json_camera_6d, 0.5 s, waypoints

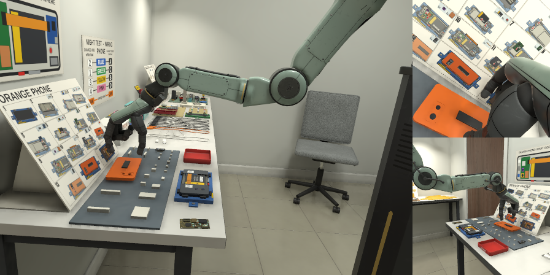R -249 35 901, -7 96 27, -100 -6 -2, 44, tips 20 13 149, 20 100 150, 8 53 90, -14 49 80. Base. Camera 376, 8 -96 -27
{"arm": {"position": [-0.249, 0.035, 0.901], "rotation": [0.005, 0.273, -0.962, -0.998, -0.065, -0.024], "gripper": 0.044, "thumb": [0.020, 0.013, 0.149], "index": [0.020, 0.100, 0.150], "middle": [0.008, 0.053, 0.090], "ring": [-0.014, 0.049, 0.080]}, "base": [0.000, 0.000, 0.000]}

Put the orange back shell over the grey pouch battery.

{"arm": {"position": [-0.255, 0.077, 0.903], "rotation": [0.075, 0.277, -0.958, -0.994, -0.054, -0.094], "gripper": 0.044, "thumb": [0.019, 0.013, 0.149], "index": [0.020, 0.100, 0.150], "middle": [0.008, 0.053, 0.090], "ring": [-0.013, 0.049, 0.080]}, "base": [0.000, 0.000, 0.000]}
